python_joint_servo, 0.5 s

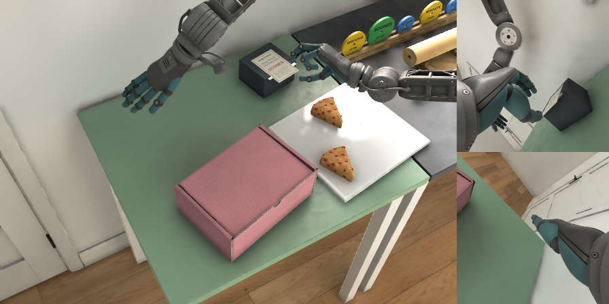R joints 36 15 -33 71 -1 -82 30, 639 -248 170, -20 -29 -94, 96 -22 -14, 28, tips 55 104 75, 26 141 100, 5 153 102, -17 145 97. L joints -7 14 -57 89 -18 18 0, 290 -172 115, 53 -63 -56, -3 65 -76, 44, tips 15 -17 124, 24 -76 125, 6 -77 125, -10 -40 67. Torso joints 548. Base. Camera 1029 505 1009, -37 -50 -79, -80 60 -1
right.servo_j([0.629, 0.258, -0.569, 1.244, -0.016, -1.435, 0.526])
right.gripper.move(0.028)
right.move_thumb(0.055, 0.104, 0.075)
right.move_index(0.026, 0.141, 0.100)
right.move_middle(0.005, 0.153, 0.102)
right.move_ring(-0.017, 0.145, 0.097)
left.servo_j([-0.118, 0.245, -0.996, 1.552, -0.312, 0.315, 0.003])
left.gripper.move(0.044)
left.move_thumb(0.015, -0.017, 0.124)
left.move_index(0.024, -0.076, 0.125)
left.move_middle(0.006, -0.077, 0.125)
left.move_ring(-0.010, -0.040, 0.067)
torso.move(0.548)
base.move(0.000, 0.000, 0.000)

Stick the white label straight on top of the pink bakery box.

right.move_thumb(0.055, 0.104, 0.074)
right.move_index(0.027, 0.144, 0.097)
left.servo_j([-0.075, 0.121, -0.987, 1.351, -0.317, 0.386, -0.028])
left.move_thumb(0.015, -0.017, 0.125)
left.move_ring(-0.010, -0.040, 0.066)
